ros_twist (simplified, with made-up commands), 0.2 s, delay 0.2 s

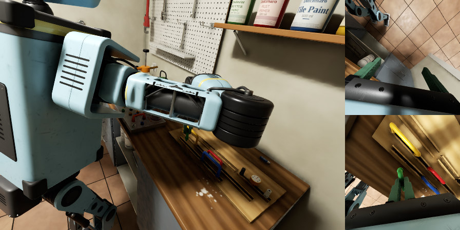R 284 -423 133, 0 -1 -100, 39 -92 1, 10. L 253 447 198, 0 -1 -100, 0 100 -1, 110. Base. Camera -287 -562 538, 81 31 -50, 42 -90 12

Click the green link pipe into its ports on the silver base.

right_twist: {linear: {x: 0.079, y: 0.260, z: -0.009}, angular: {x: -0.02, y: 0.01, z: -0.56}}
right_gripper: {position: 0.000}
left_twist: {linear: {x: 0.000, y: 0.000, z: 0.000}, angular: {x: 0.00, y: 0.00, z: 0.00}}
left_gripper: {position: 0.110}
cmd_vel: {linear: {x: 0.000, y: 0.000}, angular: {z: 0.00}}
